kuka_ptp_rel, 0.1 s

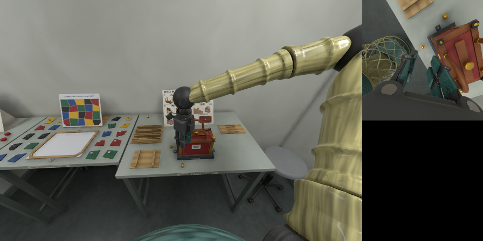R joints 138 43 50 131 -65 -67 38, 534 -142 214, 0 0 -100, 54 -84 0, 34. Torso joints 605. Base. Camera 134 -22 648, 78 -21 -59, -26 -97 0

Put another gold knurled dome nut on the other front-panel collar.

PTP_REL {A1 -2.50, A2 -0.49, A3 -0.28, A4 0.34, A5 -2.86, A6 0.80, A7 -5.11}
SET_torso({t1 -0.9})
